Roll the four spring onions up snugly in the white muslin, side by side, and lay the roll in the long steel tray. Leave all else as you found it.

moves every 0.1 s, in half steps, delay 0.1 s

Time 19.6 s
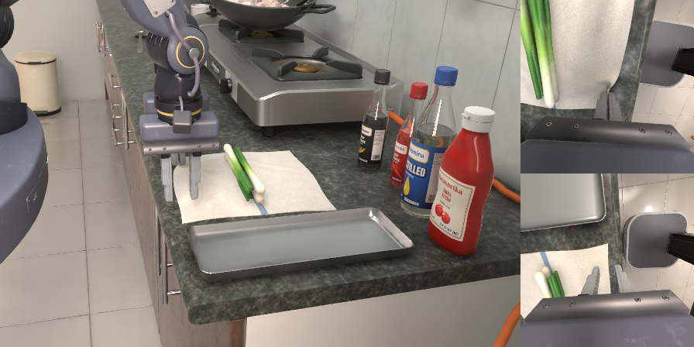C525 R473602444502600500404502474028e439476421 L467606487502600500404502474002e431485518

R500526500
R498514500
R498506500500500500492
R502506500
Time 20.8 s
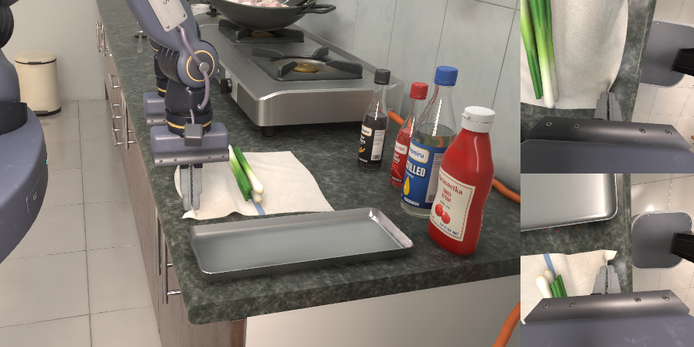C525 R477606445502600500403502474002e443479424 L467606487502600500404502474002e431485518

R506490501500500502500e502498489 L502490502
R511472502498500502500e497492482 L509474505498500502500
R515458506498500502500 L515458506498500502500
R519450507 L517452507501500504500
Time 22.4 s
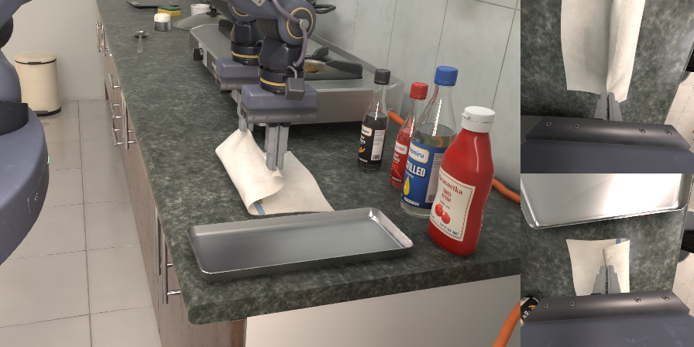C525 R510593456499600500403499474002e453487424 L498593497500600500404500474002e436492523

R509518503 L508518501
hold
R498498498
hold
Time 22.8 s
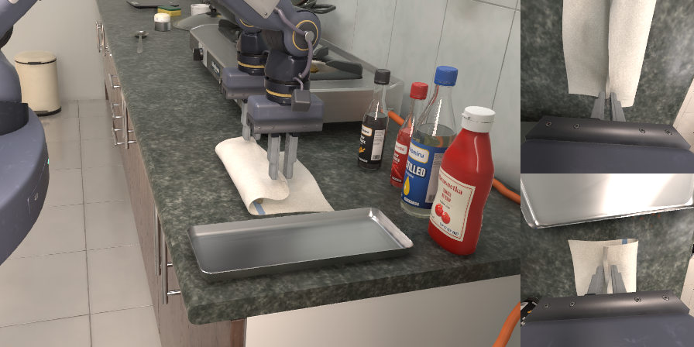C525 R512596456500600499403500474014e456491426 L500596498499600500404499474014e439495523

L498498500
R500500500500500500514 L500498500500500500514
R513496502 L513496504
R527494505 L530494507
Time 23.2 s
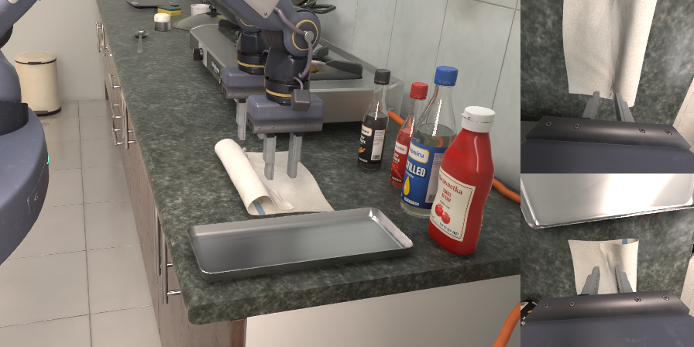C525 R512596456500600499403500474027e456491426 L500596498500600500404499474028e439495523

R542498509 L546498510
R552504507500500502500 L557504513
R560508508501500504500 L565508515500500502500
R562514506 L567512515
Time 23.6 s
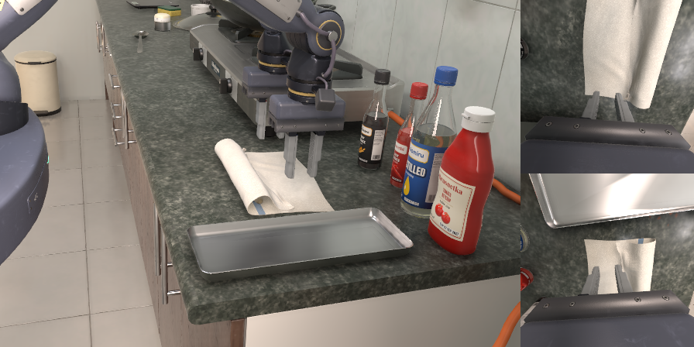C525 R522596458499600499403499474028e461497427 L511596501499600500404499474028e443500522

R543518505 L546516508500500502500
R518516501500500500500 L521516505
R504510499 L506510501
R502506500 L502506500
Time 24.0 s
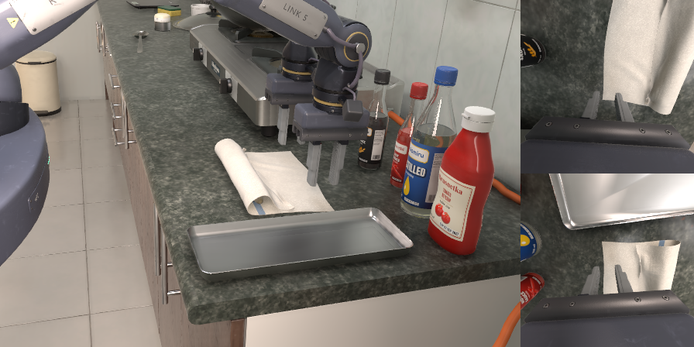C525 R530600459497600499403497474028e467507429 L520600503497600500404497474028e450510519

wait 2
L498498500
hold
R498500498 L498500500
R496514499 L498514498
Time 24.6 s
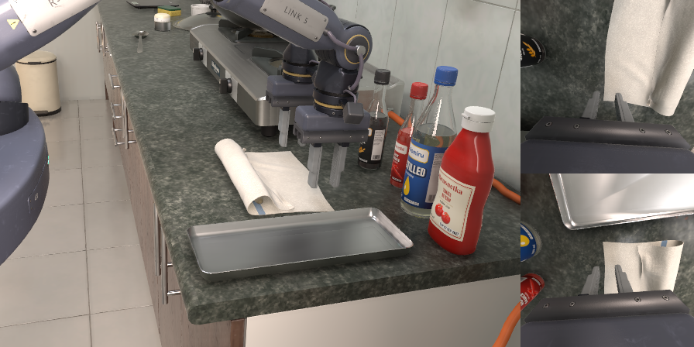C525 R530601459498600499403498474028e467508429 L520601503498600500404498474028e451511519

R495528497 L496528499
R495532497 L498532498
R498522498 L498522498
R498512500 L498512498
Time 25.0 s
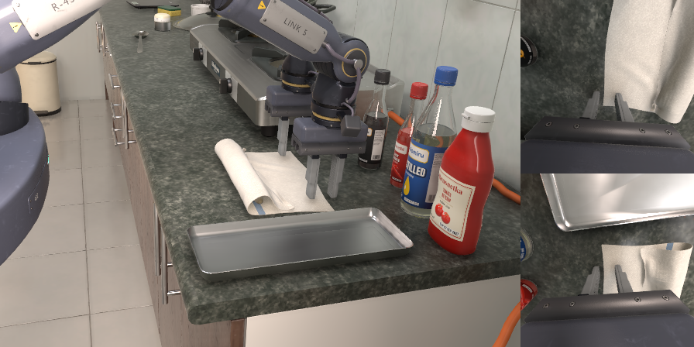C525 R530606459498600499403498474028e468510429 L520606503497600500404497474028e452513519

R496506499500500500491 L496506501500500500491
R494506499 L494506499
R489506498498500500482 L489506498500500500482
R485506496 L487506496
